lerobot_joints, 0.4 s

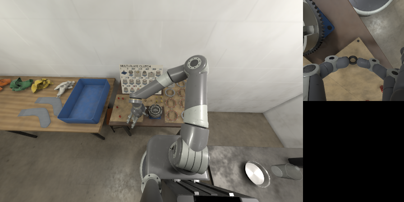R joints 14 66 62 124 -101 64 -54, 389 274 43, 0 0 -100, -75 66 0, 16, tips 0 -22 158, 30 113 166, 0 18 160, -30 114 166. Torso joints 844. Camera 10 160 874, 55 1 -84, 3 -100 0
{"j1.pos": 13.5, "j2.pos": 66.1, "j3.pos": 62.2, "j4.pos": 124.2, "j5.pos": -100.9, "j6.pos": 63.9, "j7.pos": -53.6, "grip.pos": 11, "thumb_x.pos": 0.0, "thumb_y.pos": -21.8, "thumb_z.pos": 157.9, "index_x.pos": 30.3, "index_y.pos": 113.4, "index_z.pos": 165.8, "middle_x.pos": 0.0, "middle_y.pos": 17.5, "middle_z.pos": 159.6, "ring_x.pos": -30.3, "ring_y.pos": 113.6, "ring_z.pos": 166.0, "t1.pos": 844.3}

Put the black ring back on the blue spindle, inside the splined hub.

{"j1.pos": 33.9, "j2.pos": 57.8, "j3.pos": 71.9, "j4.pos": 129.5, "j5.pos": -91.5, "j6.pos": 67.0, "j7.pos": -37.4, "grip.pos": 1, "thumb_x.pos": 0.0, "thumb_y.pos": -19.6, "thumb_z.pos": 156.4, "index_x.pos": 30.3, "index_y.pos": 101.2, "index_z.pos": 173.0, "middle_x.pos": 0.0, "middle_y.pos": 12.7, "middle_z.pos": 157.6, "ring_x.pos": -30.3, "ring_y.pos": 106.6, "ring_z.pos": 170.5, "t1.pos": 844.6}
